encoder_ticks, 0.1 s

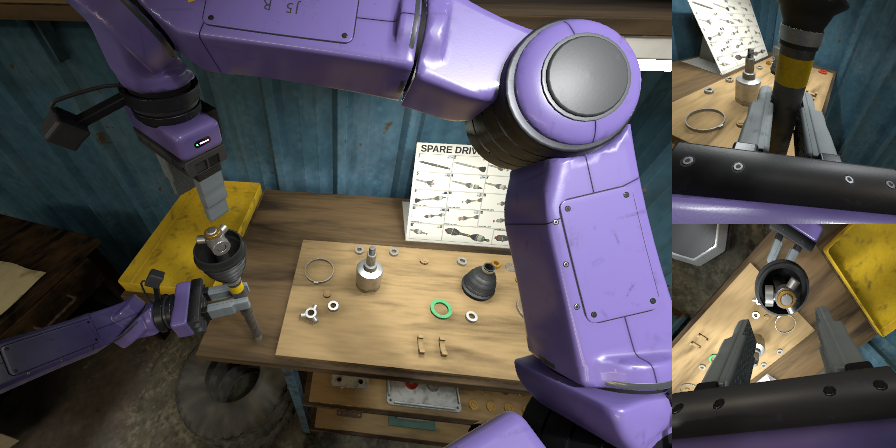R joints 136 12 73 77 96 109 -94, 481 12 457, 11 5 -99, 86 49 12, 60. L joints 93 33 48 84 55 -73 64, 491 11 191, -16 -99 1, -99 16 0, 25. Torso joints 834. Base. Head -23 45. Camera 124 -33 713, 65 -28 -71, -40 -92 0
3595,2179,2876,2923,3138,3289,976,60,3101,2424,2597,2999,2675,1215,2776,25,834,0,0,2048,1782,2560

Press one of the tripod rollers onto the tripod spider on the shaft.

3541,2127,2834,2875,3146,3318,1096,60,3099,2423,2597,2997,2674,1214,2775,15,834,0,0,2048,1783,2560
